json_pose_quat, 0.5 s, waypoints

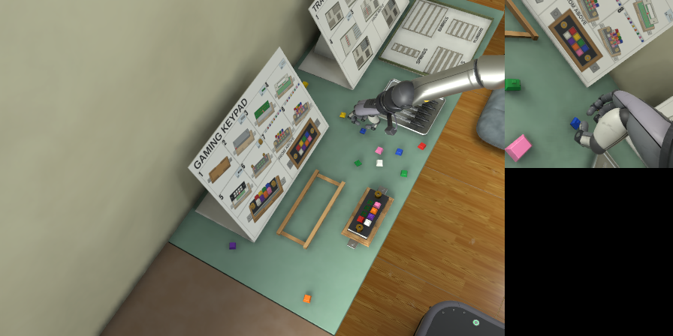R 601 -287 26, 0 0 -100, 100 7 0, 6, tips 15 26 90, 15 53 91, 5 36 62, -8 34 55. Base. Camera 273 583 1312, 35 -40 -85, -84 -53 -10
{"arm": {"position": [0.601, -0.287, 0.026], "rotation": [0.001, 0.680, 0.733, 0.000], "gripper": 0.006, "thumb": [0.015, 0.026, 0.090], "index": [0.015, 0.053, 0.091], "middle": [0.005, 0.036, 0.062], "ring": [-0.008, 0.034, 0.055]}, "base": [0.000, 0.000, 0.000]}

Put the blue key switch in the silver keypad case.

{"arm": {"position": [0.598, -0.286, 0.011], "middle": [0.005, 0.037, 0.063], "ring": [-0.008, 0.034, 0.056]}}
